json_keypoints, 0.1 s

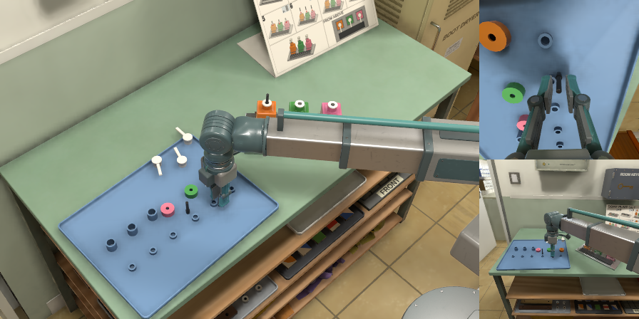R 616 456 42, 0 0 -100, -100 1 0, 18. Base. Camera -8 992 1184, 46 -44 -77, -68 -73 1
{"arm": {"points": [616.6, 456.2, 162.1, 635.4, 456.1, 42.1, 597.5, 456.5, 42.2]}, "base": [0.0, 0.0, 0.000]}

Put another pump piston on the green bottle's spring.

{"arm": {"points": [616.6, 456.2, 162.3, 629.5, 456.2, 42.3, 603.5, 456.4, 42.3]}}
